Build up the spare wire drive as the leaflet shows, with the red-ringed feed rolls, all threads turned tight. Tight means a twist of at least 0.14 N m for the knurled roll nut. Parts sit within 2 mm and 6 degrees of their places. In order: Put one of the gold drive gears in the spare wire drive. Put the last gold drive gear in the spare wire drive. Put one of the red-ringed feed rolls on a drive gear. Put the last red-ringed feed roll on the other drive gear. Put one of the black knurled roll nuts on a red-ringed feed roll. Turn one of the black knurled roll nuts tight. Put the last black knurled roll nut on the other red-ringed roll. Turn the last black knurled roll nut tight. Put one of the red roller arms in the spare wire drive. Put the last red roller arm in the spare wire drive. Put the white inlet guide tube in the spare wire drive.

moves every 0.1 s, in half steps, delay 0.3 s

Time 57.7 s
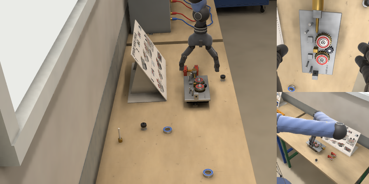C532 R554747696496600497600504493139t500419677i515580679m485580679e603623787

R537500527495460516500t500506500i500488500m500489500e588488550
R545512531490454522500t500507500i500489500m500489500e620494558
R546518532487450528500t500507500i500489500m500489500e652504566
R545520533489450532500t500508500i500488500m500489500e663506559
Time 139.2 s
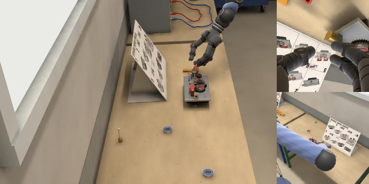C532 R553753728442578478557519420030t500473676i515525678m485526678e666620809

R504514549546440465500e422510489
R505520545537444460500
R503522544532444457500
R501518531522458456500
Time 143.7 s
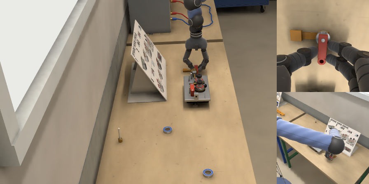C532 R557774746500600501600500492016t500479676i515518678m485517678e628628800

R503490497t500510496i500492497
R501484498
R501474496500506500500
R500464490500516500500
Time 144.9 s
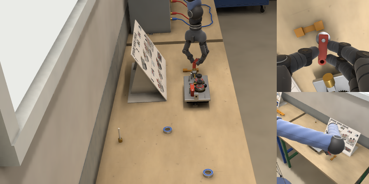C532 R555760740500600500587500451013t500481676i515517678m485517678e629626800

R493470467498568499500e482496493
R492476465500568500500
R493484467501566498500
R493490467501566498500
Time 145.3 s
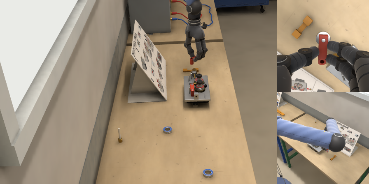C532 R553750732500600500548500412013t500481676i515517678m485517678e625624799

R492490465498568499500
R495490465498568499500
R496490466500568500500
R495490465500566500500e478500490
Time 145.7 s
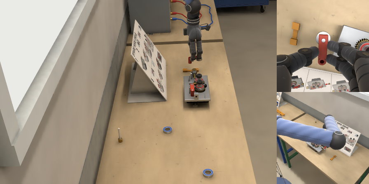C532 R551748726500600500501500400013t500481676i515517678m485517678e620625797

R493490464500568500500
R492490465501568498500
R493490467501568498500
R495490465500568500500
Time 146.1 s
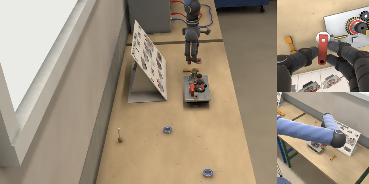C532 R549747719500600499454499411013t500481676i515517678m485517678e615625794

R496490466500568500500
R495490465498566499500e480502489
R493492467498566499500
R492494468500564500500
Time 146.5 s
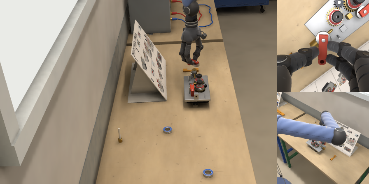C532 R548745712500600500417500445013t500481676i515517678m485517678e610628791

R495502471500556500500
R498510478500544500500
R500518484500528500500
R500520490500516500500
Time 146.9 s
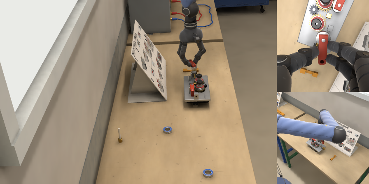C532 R546744706500600499401500483013t500481676i515517678m485517678e606628789

R502516494
R503508497
hold
hold
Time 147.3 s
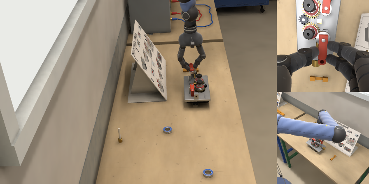C532 R545749703500600499400500507013t500481676i515517678m485517678e603632787

hold
R503500497500502503500
R503504497501502506500
R504508498501502506500
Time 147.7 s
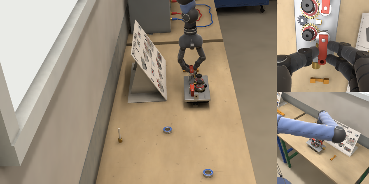C532 R545750703500600499400500507013t500481676i515517678m485517678e603632787

R504508498501502506500
R503506497
R503506497500500503500
R501510498
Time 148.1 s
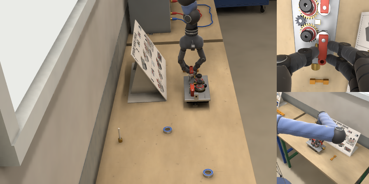C532 R545752703496600500400496509013t500481676i515517678m485517678e604633787

R501514498e503500503
R503518497
R503520497
R504520498
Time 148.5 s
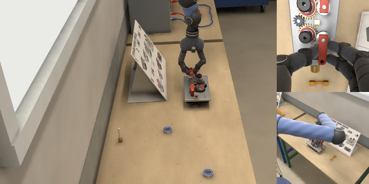C532 R545755703495600500401495509013t500481676i515517678m485517678e604634787

R503516500
R501512498
R501506498
hold
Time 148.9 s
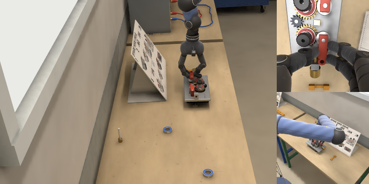C532 R545759703496600500400496509013t500481676i515517678m485517678e604635787

hold
Rt500507498i500494498m500493498
Rt500502499i500498499m500498499
Rt500499500i500501500m500501500
Rt500498500i500502500m500502500
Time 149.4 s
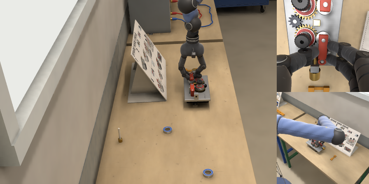C532 R545761703495600500400495509013t500481676i515517678m485517678e604636786

Rt500497500i500503500m500503500
hold
hold
Ri500502500m500502500
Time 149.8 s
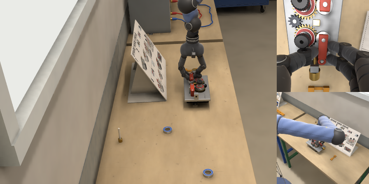C532 R545761703495600500400495509017t500479676i515519678m485519678e604636786

Ri500502500m500502500
Rt500499500
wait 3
R503492497t500497500i500503500m500503500
R503486497
R503474497
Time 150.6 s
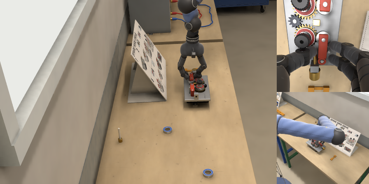C532 R545760703495600500400495509024t500476676i515522678m485522678e604636786

R501466498
R501458496
R500454490498498499500
R496458473496496499500
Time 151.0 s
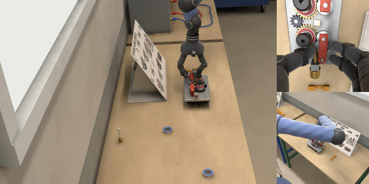C532 R545758703495600500400495509029t500474676i515525678m485525678e604635787

R487466456491494498500e485488493
R479478430487490497500
R470488409484488497500
R464496394478486498500
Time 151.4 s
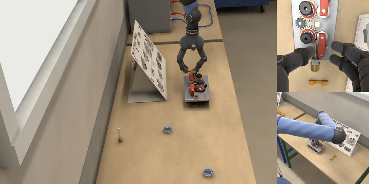C532 R544749700495600497400495507029t500473676i515525678m485525678e603632787

R461500389476484498500e459520467
R455504390476484501500e458522463
R450504390475484503500e459524462
R444506394473484502500
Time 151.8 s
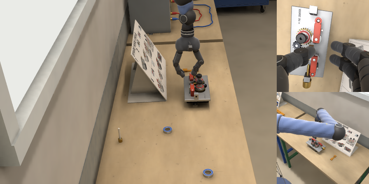C532 R537747680498599484400498498029t500473676i515525678m485525678e593635779

R438506399472484503500
R431508404473484504500
R425508409472484506500
R417508415472486506500e462532449
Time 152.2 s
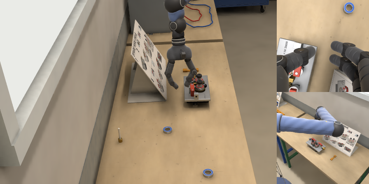C532 R526749657501594467401497487029t500473676i515525678m485525678e583641769

R412508424474486507500e461528446
R404506431473486509500e459528442
R400508436473488509500
R394508443474488510500
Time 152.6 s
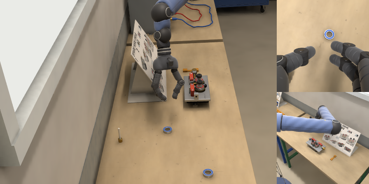C532 R509751639504587451403491477029t500473676i515525678m485525678e573647757

R392508446474488510500
R392510452475490508500e450524409
R394512456475492508500e451522402
R402512462478492511500
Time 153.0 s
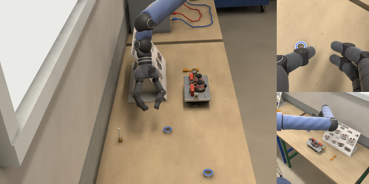C532 R487753625506576436407481469029t500473676i515525678m485525678e564653742

R420514472482494509500
R444510481489498507500
R466508488493500505500
R487504494
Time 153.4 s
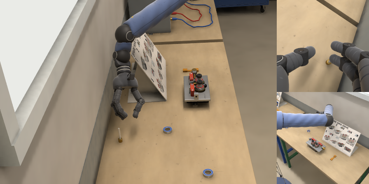C532 R466755616508565424410471466029t500473676i515525678m485525678e554656722

hold
hold
hold
hold
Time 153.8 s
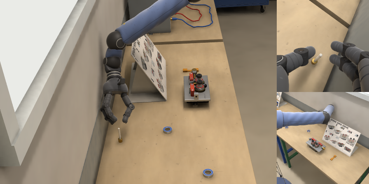C532 R459757614507561421411468467029t500473676i515525678m485525678e553658716

hold
R503506490
R501516483
R502532481
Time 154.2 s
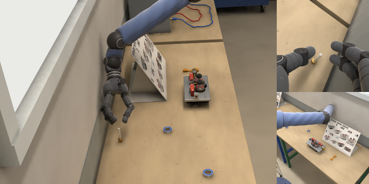C532 R459757614507562422411468467029t500473676i515525678m485525678e553658716

R501542486
R502552491
R502552494
R503548500
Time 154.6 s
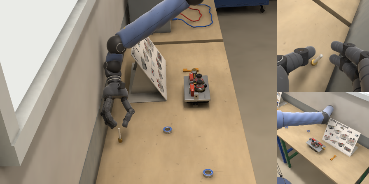C532 R459764612507562422411468467029t500473676i515525678m485525678e552661711

R504536498
R503524500
R504514498
hold
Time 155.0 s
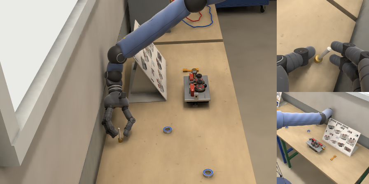C532 R459773611507561421411468467029t500473676i515525678m485525678e552665705

hold
hold
hold
R503500497t500507500i500492500m500491500
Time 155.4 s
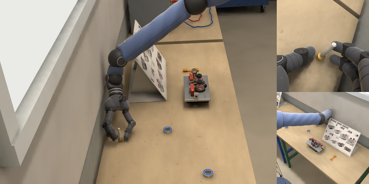C532 R459776611507562422411468467029t500473676i515525678m485525678e552667703

R503504497499500502500t500511500i500489500m500489500
R504504498t500502500i500499500m500499500
R503502500t500507498i500494498m500494498
Rt500517492i500486494m500485494
R504498498t500528487i500477491m500476491
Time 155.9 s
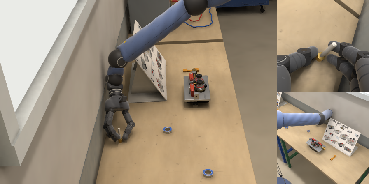C532 R459777611507561421412467467015t500481676i515518678m485518678e552668702

R504498498t500525487i500480492m500477490
Rt500522489i500489496m500474489
Ri500491497m500476490
Rt500515493i500493497m500477491
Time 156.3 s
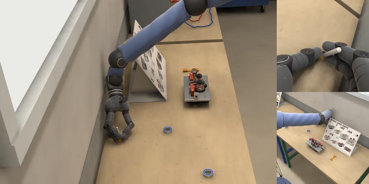C532 R458777611506561421412467467000t500492671i515504672m485517678e552668702

Rt500514494i500493497m500478491
Rt500512495i500495498m500479492
R504498498t500510496i500496499m500481493
R504494498t500509496i500497499m500482493
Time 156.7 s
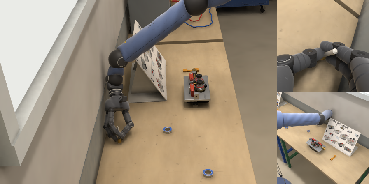C532 R458777611506561421412467467000t500492672i515503673m485517678e552668702

R504482495t500507498i500499500m500484494
R505470497t500504499i500501501m500487496
R507454498t500501500i500503502m500495499e495476519
R507442501502498501500t500498501i500506502m500499500
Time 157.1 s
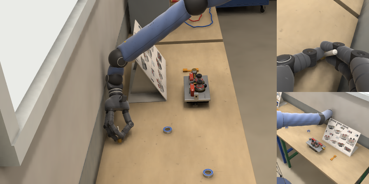C532 R458776611506561421412467467000t500492673i515504674m485515678e552668702

R513436503501494506500t500497501i500506502
R522438505500488513500t500497501m500500501
R538446510498478524500t500499501m500499500
R550452514498468534500
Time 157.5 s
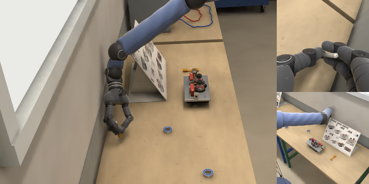C532 R459765611506562422413465465000t500489674i515509676m485512678e552661712

R562460519499460540500t500499501i500502501m500500499
R568468521498456544500
R571474521496454546500i500501501m500499500e508454550
R573482520496454546500t500499500i500501500m500501500
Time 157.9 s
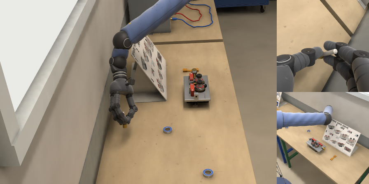C532 R469756614508563423432447449002t500488676i515511677m485512678e555654726

R571488521496452543500i500501500
R572496522496452543500t500498501m500502501
R571496521493452543500i500501501
R572496522493452543500
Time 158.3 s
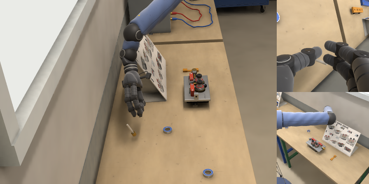C532 R484752619512565425472430434004t500486676i515512678m485512677e559644738

R569494522493452543500e507460526
R571494521495452542500e507460523
R571496521493452541500e508464522
R571496521492452542500e512464523
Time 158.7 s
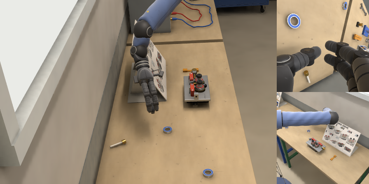C532 R498752624516567427519426436006t500485677i515514678m485514679e562636746

R571496521490452541500e509466520
R571496521490452541500e511464519
R571500521490450541500
R571500521490450541500
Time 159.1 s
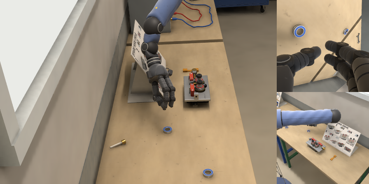C532 R513751629520569430561435454006t500485677i515514678m485514679e565628752

R573510520490450538500e513492518
R571514521488452537500e518504522
R566522523488452537500e519508521
R562526522488456534500e518522519
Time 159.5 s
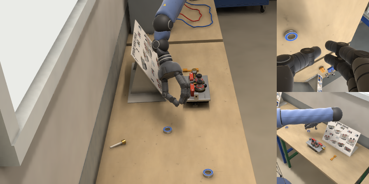C532 R526752633523570433586453481006t500485677i515514678m485514679e567623755

R552532521490462528500e516526515
R540534524494472521500
R524532522496484512500e512524510
R513530518e516536513
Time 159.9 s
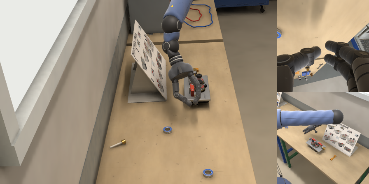C532 R540759638528571435596479518006t500485677i515514678m485514679e572626761

R506522515499498502500e514530508
R502512510e506516502
Re500506500
R504502498
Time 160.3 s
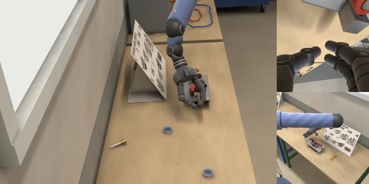C532 R544765643529571436595485525006t500485677i515514678m485514679e575631763

hold
hold
R501494498t500496500i500503500m500503500
R501488498t500488500i500511500m500511500
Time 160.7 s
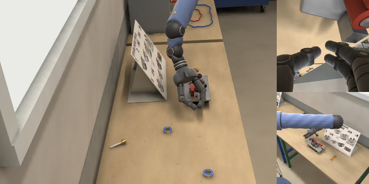C532 R544766643528571436596485525006t500485677i515514678m485514679e575632764

R498476496503500500500t500489500
R491466492504502498500
R473458483511506496500
R455458477518512494500
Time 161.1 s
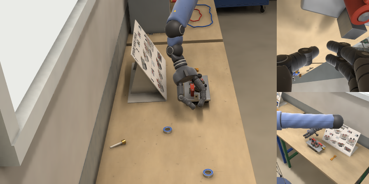C532 R543764643528572436596484525023t500476677i515521678m485522679e575630764

R432464463525518492500
R414474454530522491500e435470422
R403486448536524490500
R397492446537526492500
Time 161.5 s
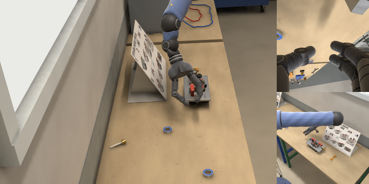C532 R534756639526577442596478515029t500473677i515524679m485525679e570625759

R396496445536530493500
R396494447537532496500
R398496449538532497500e437486365
R397496446537532499500e438488353
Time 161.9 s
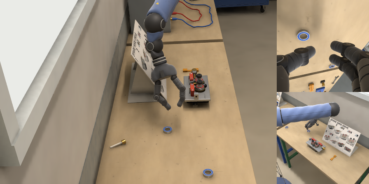C532 R512755630523588458595470490029t500473677i515525679m485525679e554621737

R396498445536532500500e447492345
R396500445536532503500e458508341
R399506447535532505500e467528337
R406518451532532505500e479552337
